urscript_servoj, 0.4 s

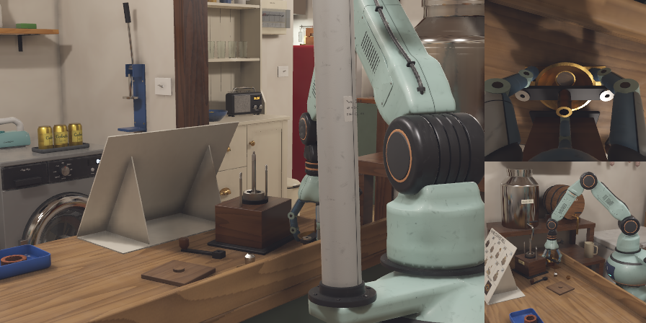R joints 13 36 109 2 31 -106, 460 -107 33, 1 -1 -100, -3 100 -1, 82, tips 0 -54 146, 40 23 147, -41 23 147. Torso joints 312. Base. Camera -766 710 457, 88 -45 -17, -46 -89 -1
servoj([0.2214, 0.6205, 1.8963, 0.0283, 0.5341, -1.8473])
rq_move(108)
set_thumb([0.000, -0.054, 0.146])
set_index([0.040, 0.023, 0.147])
set_middle([-0.041, 0.023, 0.147])
set_torso([0.312])
set_base([0.000, 0.000, 0.0000])

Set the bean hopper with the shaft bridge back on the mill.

servoj([0.2216, 0.6120, 1.8984, 0.0283, 0.5401, -1.8471])
rq_move(144)
set_thumb([0.000, -0.045, 0.146])
set_index([0.027, 0.016, 0.144])
set_middle([-0.028, 0.017, 0.144])
set_base([0.000, 0.000, -0.0001])
